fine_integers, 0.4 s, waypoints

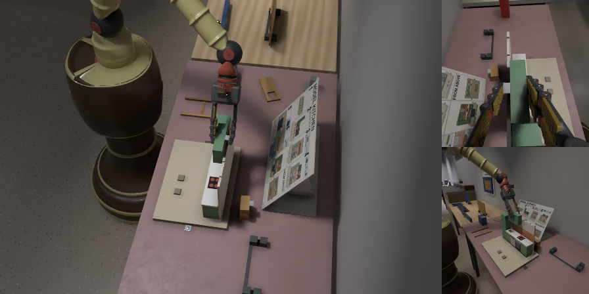R 467 -524 259, -11 -57 -81, -98 19 0, 44. Base. Camera 474 -1525 1511, -1 61 -79, 100 -2 -2
46684,-52390,25875,16685,-20122,5328,4361,0,0,0

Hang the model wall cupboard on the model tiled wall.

47044,-52236,24929,16690,-20121,5335,3409,-3,-4,-1
